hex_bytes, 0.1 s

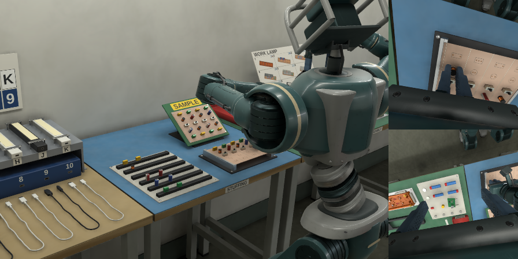R 467 422 1682, 0 100 0, -77 0 -64, 110. L 260 692 1622, 0 100 0, -77 -1 -64, 11. Base. Camera 732, 1 37 93, 100 -3 0

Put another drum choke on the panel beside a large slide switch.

8008008008008008000007FF80280C800800800ED1800800800
